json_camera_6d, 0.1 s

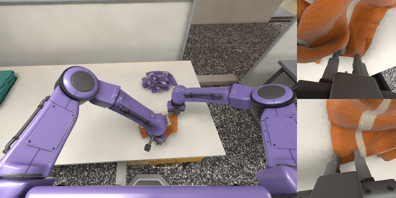R 156 97 813, 0 58 81, -100 4 -3, 33. L 38 229 719, 0 58 81, 77 52 -37, 32. Base. Head 0 54. Camera 1522, 0 -58 -81
{"right": {"position": [0.156, 0.097, 0.813], "rotation": [0.048, 0.811, -0.583, -0.999, 0.037, -0.030], "gripper": 0.033}, "left": {"position": [0.038, 0.229, 0.719], "rotation": [0.634, -0.628, 0.451, 0.773, 0.516, -0.368], "gripper": 0.032}, "base": [0.000, 0.000, 0.000], "head": [-0.001, 0.950]}

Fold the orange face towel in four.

{"right": {"position": [0.156, 0.100, 0.817], "rotation": [0.048, 0.811, -0.583, -0.999, 0.037, -0.030], "gripper": 0.033}, "left": {"position": [0.038, 0.231, 0.722], "rotation": [0.634, -0.628, 0.452, 0.774, 0.516, -0.368], "gripper": 0.032}, "base": [0.000, 0.000, 0.000], "head": [-0.003, 0.950]}
